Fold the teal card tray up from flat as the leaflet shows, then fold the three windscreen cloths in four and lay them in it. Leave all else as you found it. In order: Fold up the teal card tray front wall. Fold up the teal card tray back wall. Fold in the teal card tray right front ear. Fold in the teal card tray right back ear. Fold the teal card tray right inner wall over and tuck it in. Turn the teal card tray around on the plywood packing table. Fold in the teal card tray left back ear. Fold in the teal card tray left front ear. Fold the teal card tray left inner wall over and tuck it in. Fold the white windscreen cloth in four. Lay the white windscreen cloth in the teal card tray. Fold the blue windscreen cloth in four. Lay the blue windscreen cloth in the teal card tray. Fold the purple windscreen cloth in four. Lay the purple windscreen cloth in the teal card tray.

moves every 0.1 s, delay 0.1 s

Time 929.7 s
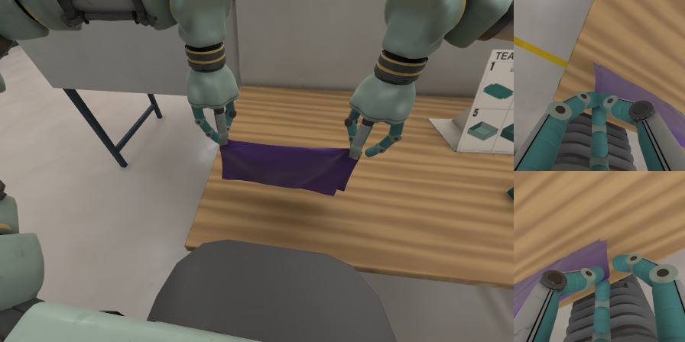C549 R552572323500600501536501407012t500497643i523513647m491510642e613519288 L481572333500600500562500578000t500505647i505496648m491494647e413512314 E509549

R497502476 L496502477e494500497
R498503485499500500500 L497503485499500500500
R499506493498500500500 L499506493498500500500
R500510500497500500500 L500510499497500501500
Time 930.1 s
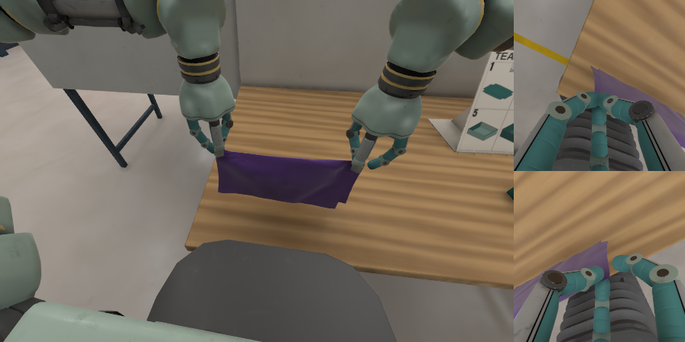C549 R551573318500600500537500407012t500497643i523513647m491510642e614520287 L480573328500600500562500578000t500505647i505496648m491494647e411512314 E509549

R501514504497500500500 L501514504497500501500
R501516508497500500500 L501516508497500501500
R502517511497500501500 L502517511497500500500
R502516515496500501500 L502516515496500500500
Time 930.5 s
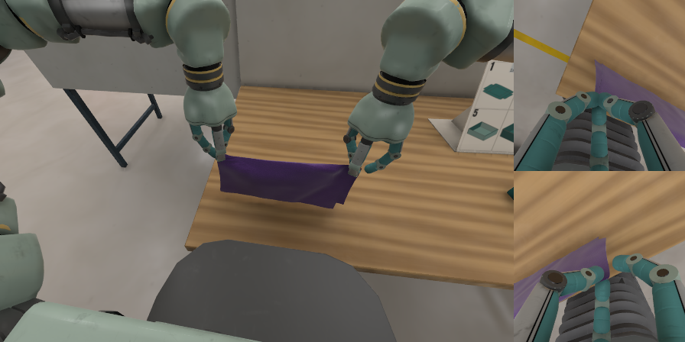C549 R551578319500600497536497407012t500497643i523513647m491510642e614523289 L480578329499600496562503578000t500505647i505496648m491494647e412515315 E509549

R503515519496500501500 L503515519496500500500
R503514523496500500500 L503515523496500501500
R504514525496500500500 L503515525496500501500
R504515525496500500500 L503515525496500501500
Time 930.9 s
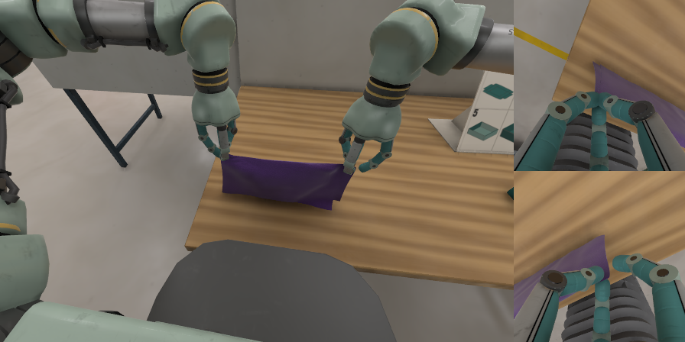C549 R552583326499600492536493407012t500497643i523513647m491510642e612525292 L481583336499600492562507578000t500505647i505496648m491494647e415518318 E509549

R504515524496500501500 L503515524495500501500
R504515523496500501500 L503515523
R504515522496500501500 L503515522496500501500
R504516522496500501500 L503516522496500500500
